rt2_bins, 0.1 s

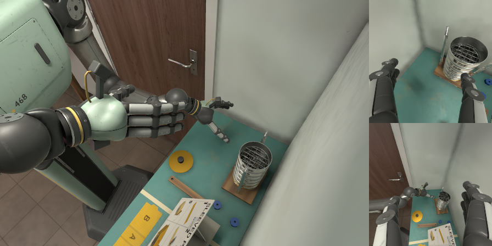R 471 0 648, 35 82 -45, 93 -33 12, 126, tips 0 -75 145, 23 74 147, 0 74 147, -23 74 147. L 589 275 262, 73 27 -63, 25 -96 -11, 126, tips 0 75 146, 23 -74 147, 0 -73 147, -23 -100 131. Base. Camera 657 -249 988, -25 53 -81, 94 35 -6

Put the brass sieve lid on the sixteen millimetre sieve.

0 128 128 128 128 128 128 0 128 128 128 128 128 128 128 128 128 128 128 128 122 125 121 127 128 126 12 128 125 128 128 131 128 128 131 128 128 128 128 128 128 128
